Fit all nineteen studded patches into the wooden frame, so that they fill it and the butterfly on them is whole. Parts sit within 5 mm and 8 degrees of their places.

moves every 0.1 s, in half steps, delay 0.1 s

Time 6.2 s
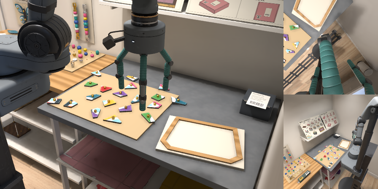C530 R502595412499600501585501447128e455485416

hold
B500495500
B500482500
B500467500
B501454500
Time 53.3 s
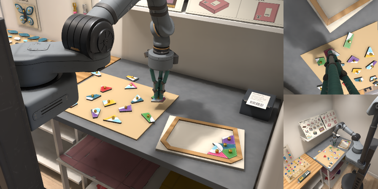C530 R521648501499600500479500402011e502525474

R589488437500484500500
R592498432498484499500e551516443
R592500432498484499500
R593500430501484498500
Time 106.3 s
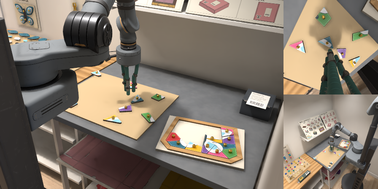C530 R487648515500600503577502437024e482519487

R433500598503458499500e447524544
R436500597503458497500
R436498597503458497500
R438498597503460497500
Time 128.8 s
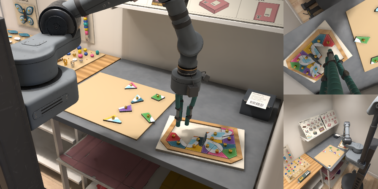C530 R536648458500600501404499528024e506524454

R403502575499492502500
R406500574499492502500
R405500576499490502500
R403500575499490502500
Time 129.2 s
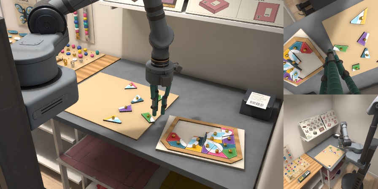C530 R515648474500600501402500522024e493519467

R402502577499492502500
R408502573500492500500
R416504567500492500500
R431510555501494503500
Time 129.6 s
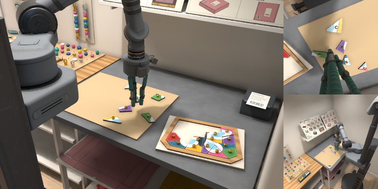C530 R494649491500600500401500515024e478518480

R457520534501496503500
R477526518
R493524508
R499518502
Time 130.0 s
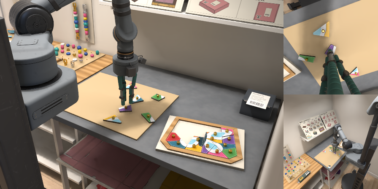C530 R485653497499600500401499513024e472520488

hold
hold
hold
hold
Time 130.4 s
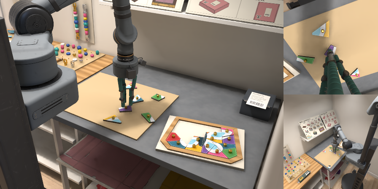C530 R485655497499600500401499513024e473522488

R499508502
R497516501
R497518501
R499514502
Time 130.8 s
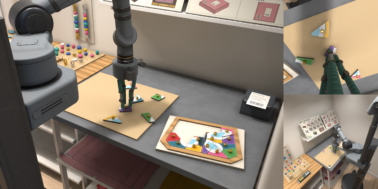C530 R485657497499600500401499513024e473524489

R500510500
R500504500500500500476
hold
hold
